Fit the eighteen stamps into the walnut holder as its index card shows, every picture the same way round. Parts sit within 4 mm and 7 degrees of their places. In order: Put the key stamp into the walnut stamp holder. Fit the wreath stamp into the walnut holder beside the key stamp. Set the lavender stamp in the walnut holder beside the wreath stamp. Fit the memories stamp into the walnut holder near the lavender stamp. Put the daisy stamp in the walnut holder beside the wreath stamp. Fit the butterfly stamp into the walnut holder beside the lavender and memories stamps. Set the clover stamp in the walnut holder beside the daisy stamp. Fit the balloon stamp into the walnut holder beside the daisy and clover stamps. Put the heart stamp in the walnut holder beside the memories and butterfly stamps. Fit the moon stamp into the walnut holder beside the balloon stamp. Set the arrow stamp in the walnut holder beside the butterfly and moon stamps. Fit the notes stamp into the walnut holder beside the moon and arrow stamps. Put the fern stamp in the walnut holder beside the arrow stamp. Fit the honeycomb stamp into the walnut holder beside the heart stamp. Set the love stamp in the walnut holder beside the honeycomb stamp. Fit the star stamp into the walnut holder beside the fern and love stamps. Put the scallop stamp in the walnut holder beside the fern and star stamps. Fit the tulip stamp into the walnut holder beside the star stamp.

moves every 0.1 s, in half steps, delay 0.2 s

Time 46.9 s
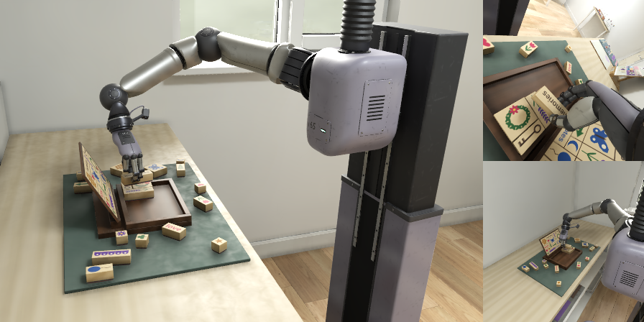C522 R435620524494599509557511419022t512522604i520556605m506556605r492535549e481544573

R508498470500420500500
R506498468500420500500
R507498471500420500500
R507498471500420500500
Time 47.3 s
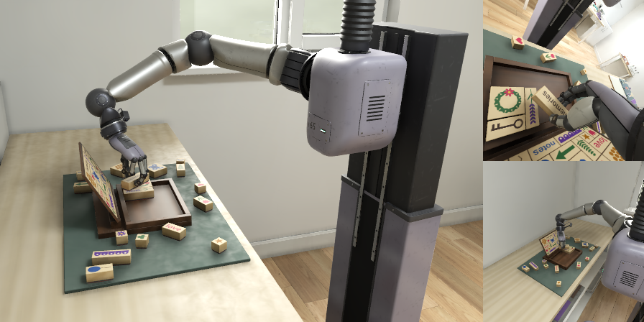C522 R436621519491599504589510456022t512522604i520556605m506556605r492535549e475545562

R507502471500420500500
R507506471500426500500
R505510476502436501500
R505514483502454501500
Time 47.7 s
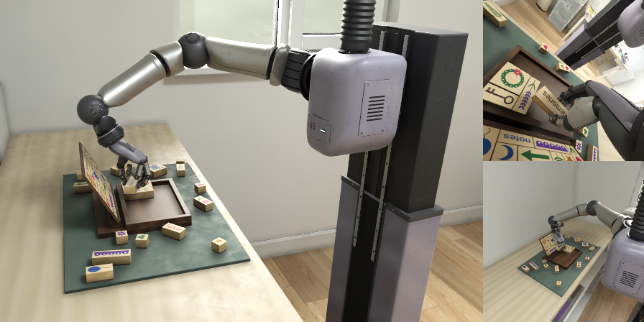C522 R437621514490599499599510505022t512522604i520556605m506556605r492535549e472545551

R505518488500470500500
R502516494500486500500
R503510497
hold
